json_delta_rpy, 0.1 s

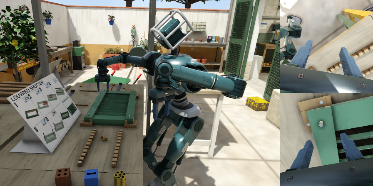R 393 -367 67, 1 0 -100, -89 46 0, 58. L 374 382 186, 0 0 -100, 99 15 0, 58. Base. Camera 844 1030 569, -46 -82 -34, -88 48 3

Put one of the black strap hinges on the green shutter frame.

{"right": {"position": {"x": -12.3, "y": -11.7, "z": 4.8}, "rotation": {"roll": 0.0, "pitch": 0.0, "yaw": -0.3}}}
